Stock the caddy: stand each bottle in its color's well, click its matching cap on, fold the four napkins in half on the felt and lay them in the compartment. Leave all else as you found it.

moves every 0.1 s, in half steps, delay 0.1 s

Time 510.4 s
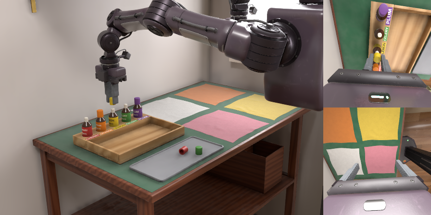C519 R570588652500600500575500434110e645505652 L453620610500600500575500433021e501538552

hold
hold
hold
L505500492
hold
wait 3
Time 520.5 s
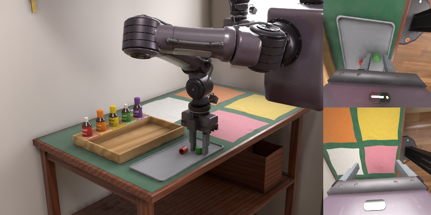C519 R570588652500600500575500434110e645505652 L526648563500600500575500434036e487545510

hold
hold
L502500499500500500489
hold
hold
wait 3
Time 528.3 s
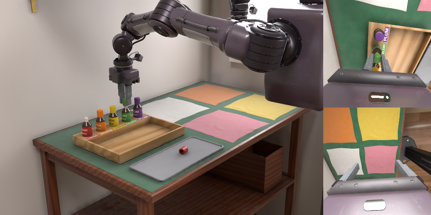C519 R570588652500600500575500434110e645505652 L464626621500600500575500434021e504540558

L502506496
L502506496
L502504496
L501504494
L503508493
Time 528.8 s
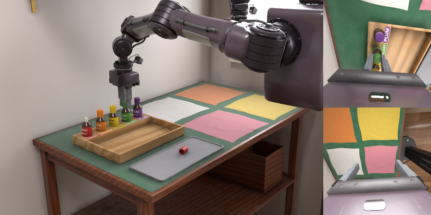C519 R570588652500600500575500434110e645505652 L464627621500600500575500434021e504541558

L503510493
L501512494500500500500
L501514494
L501498494
hold
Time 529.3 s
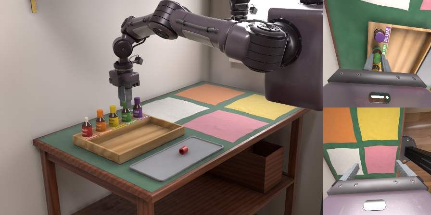C519 R570588652500600500575500434110e645505652 L464628621500600500575500433021e504541558

hold
hold
hold
hold
L503496493
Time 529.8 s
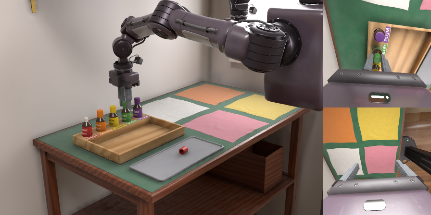C519 R570588652500600500575500434110e645505652 L464627621500600500575500433021e504541558

L503492493
L504490495
L504490495
hold
hold
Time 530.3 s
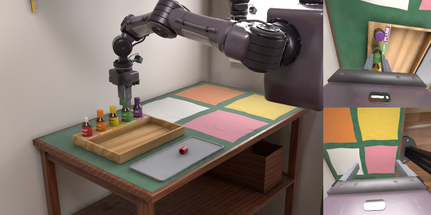C519 R570588652500600500575500434110e645505652 L464626621500600500575500433021e504540558

hold
hold
L504498495
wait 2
L504502495
L504504495
L504506495
L504506495
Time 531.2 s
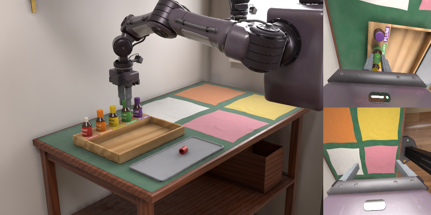C519 R570588652500600500575500434110e645505652 L464627621500600500575500433021e504541558

L504504495
hold
hold
L503498493500500500517
hold
hold
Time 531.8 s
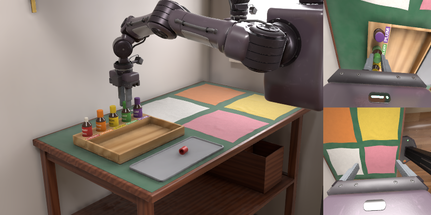C519 R570588652500600500575500434110e645505652 L464627621500600500575500433021e504541557

hold
hold
hold
hold
hold
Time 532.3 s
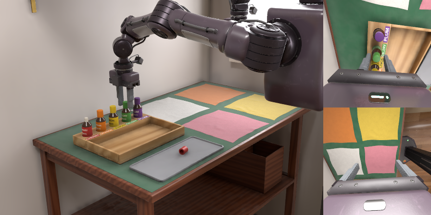C519 R570588652500600500575500434110e645505652 L464627621500600500575500433038e504541557

L502482496
L502464496
L511452491
L520450480499500498500
L534470460
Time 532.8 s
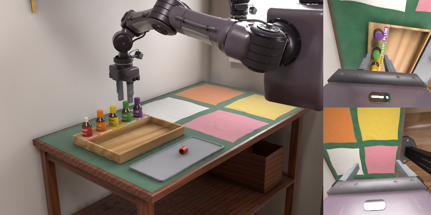C519 R570588652500600500575500434110e645505652 L465619620500600500575500433038e503535554

L549494443498498501500
L555504437495498503500e474474433
L555508437492498505500e490470454
L556514438488496508500e495480470
L554516440485494510500e498488482
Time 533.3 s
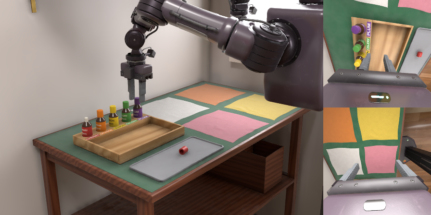C519 R570588651500600500575500434110e645505652 L478619605497600495576500435038e497527537

L553516438484494512500e507480496
L552516436484494512500e508482502
L553516438483494511500e510486508
L553518438483492511500e515482516
L553516438483494511500e515484519
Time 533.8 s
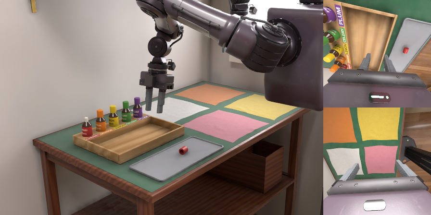C519 R570588652500600500575500434110e645505652 L493624588486597480580499440038e499522536

L555516437483494511500e515490524
L553514438484494512500e520488528
L553516438484494512500e525486536
L553520438483494511500e523496540
L547524444485494510500e523504544
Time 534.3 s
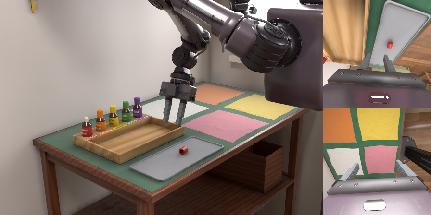C519 R570588652500600500575500434110e645505652 L508629571476590464583500445038e504518544

L532534461490496506500e513516539
L516540480495498503500
L506538491
L502528496
L501520497
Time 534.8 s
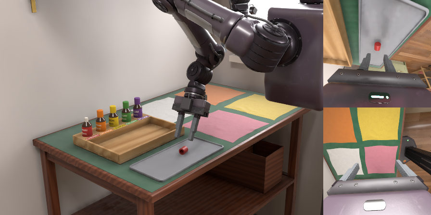C519 R570588652500600500575500434110e645505652 L514638564473587458585500447038e505524551

L501518497
L502516499
L500516500
L500516500
L501518497
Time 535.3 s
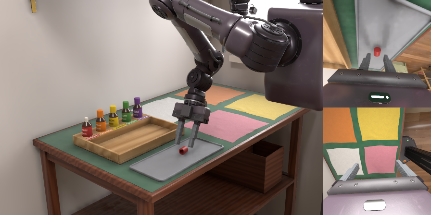C519 R570588652500600500575500434110e645505652 L514643564473587458585500447038e505528553

L501516497
L501512497
L501510497
L501508497
L501504497
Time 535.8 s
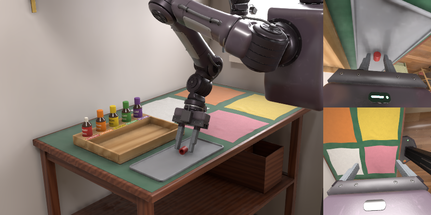C519 R570588652500600500575500434110e645505652 L514647564474587458585500447038e505530555

hold
hold
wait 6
L498500501
hold
hold
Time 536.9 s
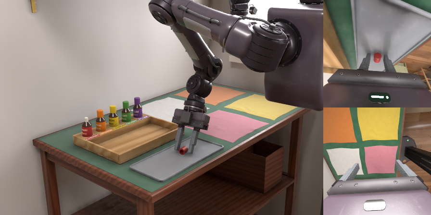C519 R570588652500600500575500434110e645505652 L513648564474587458585500447038e505531555

hold
L501498497500500500488
hold
hold
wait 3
L502500499500500500492
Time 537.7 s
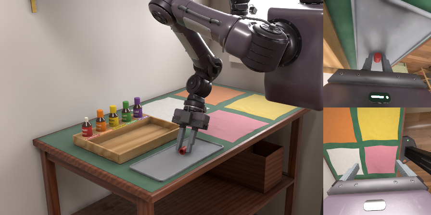C519 R570588652500600500575500434110e645505652 L513648564474587458585500447026e505531555

hold
hold
hold
L499498498500500500490
hold
hold
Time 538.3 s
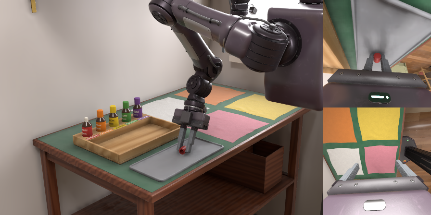C519 R570588652500600500575500434110e645505652 L513648564474587457585500447021e505531555

L501500497
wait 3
L501484497
L501470497
L501458497503498501500e504466483
L497450499504496500500
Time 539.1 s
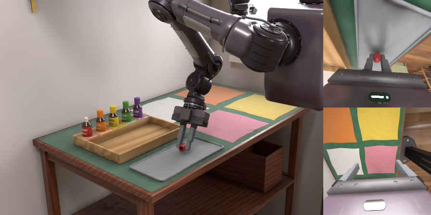C519 R570588652500600500575500434110e645505652 L513643564474587458585500447021e505526552

L485454502512492500500
L473466506521488503500
L467478504524484504500
L465488505524482504500
L467492507527484504500
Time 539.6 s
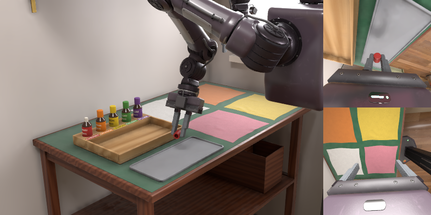C519 R570588652500600500575500434110e645505652 L507634566476592469590509458021e500519537

L468492509527484504500
L467490507527484504500e480508435
L467490507527484504500e476520430
L467490507527484504500e475532428
L467490507525482503500e478536429
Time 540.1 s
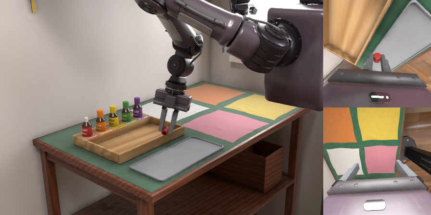C519 R570588652500600500575500434110e645505652 L498631569475596490595522476021e494522517

L467492507525482503500e482538431
L465490508525484506500e486540433
L467490507525484506500e491542434
L467488507527484504500e498542437
L467488507527484504500e502536444
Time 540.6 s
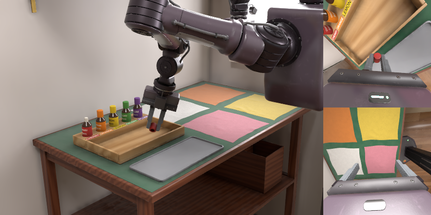C519 R570588652500600500575500434110e645505652 L488629571472596509596528498021e491533498

L465488508527484504500e504538447
L465488508527484504500e507538448
L467488507527482504500e510530453
L467488507525484503500e512524459
L467488507525484503500e514524458
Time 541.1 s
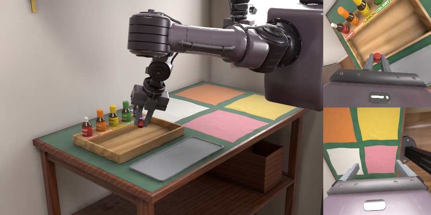C519 R570588651500600500575500434110e645505652 L477626573466590527593529521021e494542483

L465486508527484504500
L465486508527484504500
L467486507527482504500
L467486507527482504500
L465486508527484504500
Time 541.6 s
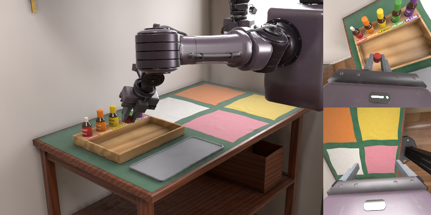C519 R570588651500600500575500434110e645505652 L467623576457580542587524543021e498548472

L464486506525484506500
L465486505525484506500
L465486505527484504500
L465484505527484504500
L465484505527484504500
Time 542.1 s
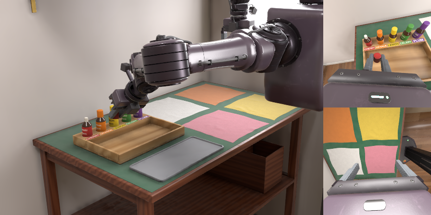C519 R570588651500600500575500434110e645505652 L456619578446566553578514561021e502552467

L464484506527484504500
L459486510524484504500
L452488518521486503500
L448494526517490504500
L448498531508494502500
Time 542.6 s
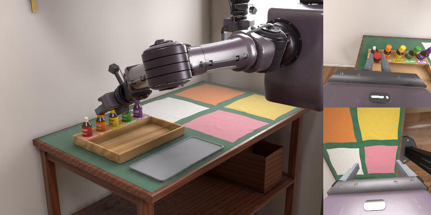C519 R570587651500600500575500434110e645505652 L444616581436552557568501574021e500553470

L452502533503498501500
L462508529
L473514522
L486516511
L495514503
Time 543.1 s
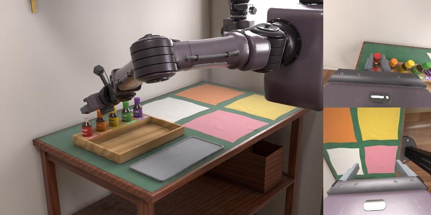C519 R570588652500600500575500434110e645505652 L432619589435550558566500575021e494552480

L500508500
hold
hold
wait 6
L503496501
hold
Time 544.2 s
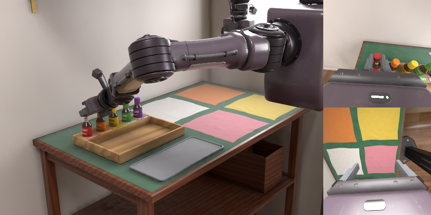C519 R570588651500600500575500434110e645505652 L432621589435550558566500575021e494552481

L506498501
hold
hold
L502498499
L502502499
L502506499
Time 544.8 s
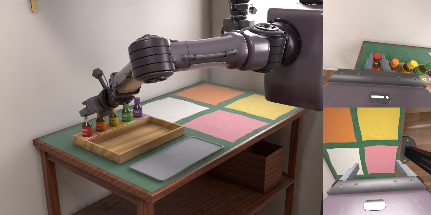C519 R570588651500600500575500434110e645505652 L432621589435550558566500575021e494552481

L503506501
L503504501
L502504499
L502504499
L502504499
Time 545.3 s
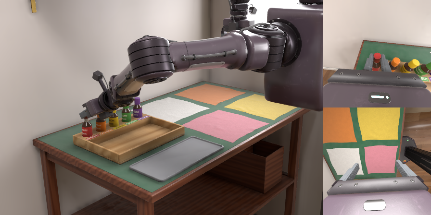C519 R570588651500600500575500434110e645505652 L432623590435550558566500575021e493553482

L502506499e497510502
L502508499
L502506499
L503504501
L504504500
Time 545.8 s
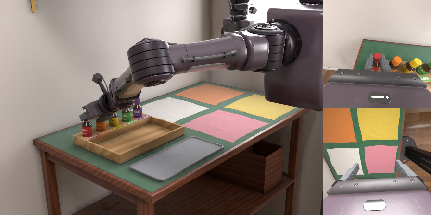C519 R570588651500600500575500434110e645505652 L432625590435550558566500575021e493555482

L504504500
L502504499
L502504499
L503508501
L503510501
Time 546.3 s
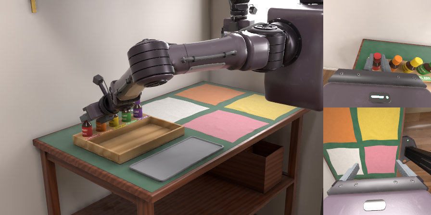C519 R570587651500600500575500434110e645505652 L432626590435549558566500575021e493555482

L502514499
L502516499
L502516499
L502500499500500500500
L502500499499500498500
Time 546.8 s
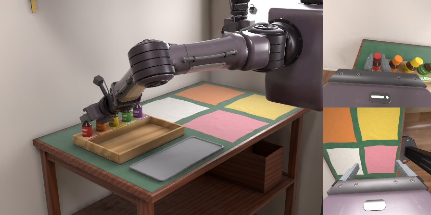C519 R570588651500600500575500434110e645505652 L432626589435548558566500575021e493555482

hold
hold
hold
hold
L504496500499502498500
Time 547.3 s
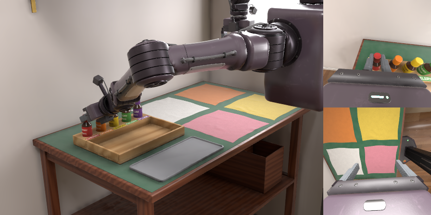C519 R570588651500600500575500434110e645505652 L432626590435549558566500575021e493555482

L504494500
L503490501
L503488501
hold
L502494499
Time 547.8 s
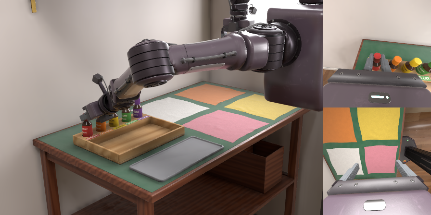C519 R570588651500600500575500434110e645505652 L432625590436550558567499574021e493555482

hold
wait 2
L503500501
L503504501
L503506498
L503504498
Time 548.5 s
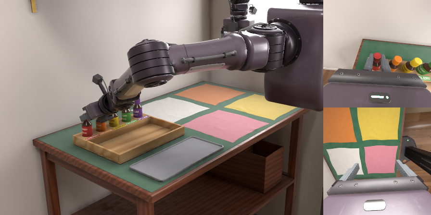C519 R570588651500600500575500434110e645505652 L432626590436550558567499574021e493555482

hold
hold
L503500501
L503500501500500500519
hold
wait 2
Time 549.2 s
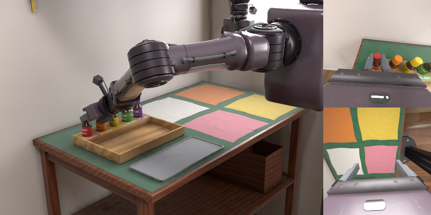C519 R570588651500600500575500434110e645505652 L432626590436550558567499575023e493555482

hold
hold
hold
hold
R505504497 L514490489
R507512493500500500493 L527480478
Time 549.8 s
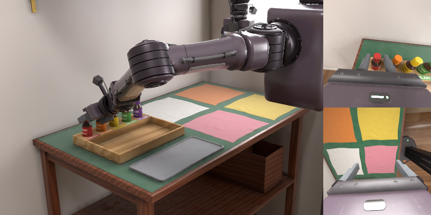C519 R570588651500600500575500434110e645505652 L433626589436550558567499574040e494555481

R512516490 L537472469
R515518486500502500488 L547468465498502501500
R515522486 L559474474491510501500
R515526486500500500495 L569484485486518500500
R516526488 L567494497483522499500
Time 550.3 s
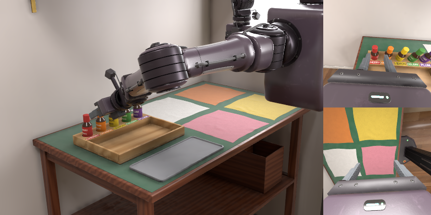C519 R573594648500600500574500433093e647508654 L447619581440553560572504569040e501555468

R516526488500500500496 L564502507480524498500
R515526486500502500500 L563504510478524500500
R516526485500502500495 L563502510481524500500
R516524485 L563504510481526500500
R515524483501500502495 L564504507480526498500
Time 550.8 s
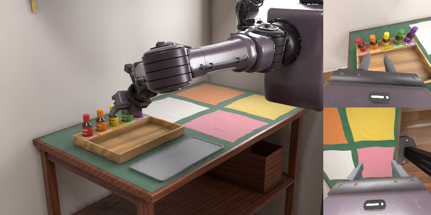C519 R577601644500600500574500432084e648511656 L465621584454565561586515549040e502554467

R514524484 L562502508480524498500e486482523
R515526486498502501495e501524516 L562502508480524498500e483482525
R515526486e499528517 L562502508478524500500
R516526485500500500495 L564506507478524500500
R515524486 L561502506481524500500
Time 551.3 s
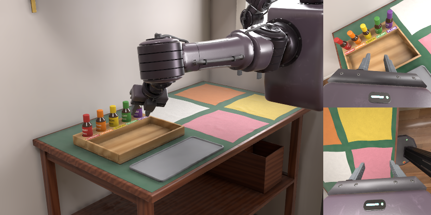C519 R580609640500600500573500432069e649516659 L482622586469577556595522523040e498550473

R516524485500502500495 L563502505480526498500
R515524483 L563502505480526498500
R514524484500500500495e495516510 L563502505480524498500
R515524486500500500500e495518510 L563502505480524498500
R515526486500502500495e494516509 L561502506481524500500
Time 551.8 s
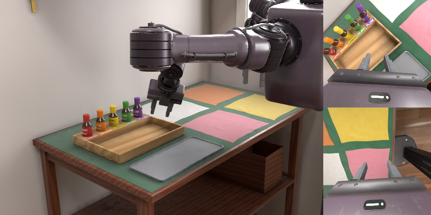C519 R584616636500600500573500431059e648520662 L499623587482587546597522495040e492545485

R515526486e495522510 L560502505481524500500e483470563
R515524483500500500495e497528514 L562502503480526498500
R515524483e496524512 L562502503480526498500
R515524486500500500495e494516509 L562502503478524500500
R514524484500502500500e493510507 L562502503479524501500
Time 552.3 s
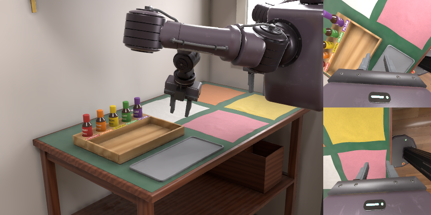C519 R588623632500600500572500431044e647526664 L515624589492594532593519468040e489538503

R514526484500502500496 L560502505481524500500
R512526485e492522510 L559502503480524498500
R511526488e493532512 L559500500480526498500
R510528489 L559500503480526498500
R507530493 L559502503480524498500
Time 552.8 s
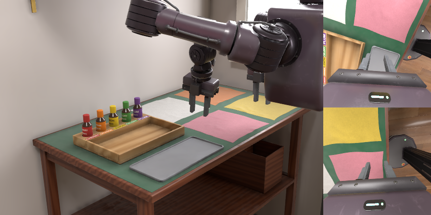C519 R591631629500600500572500430040e645531667 L532624590498599514582510444040e491532524

R504532495e489526509 L563506502481524500500
R502530496501500502497e492536510 L566512503483522499500e534482583
R502530496 L565528506487516499500e540482581
R501530497 L562542508493508500500
R499530498e493528507 L555554508
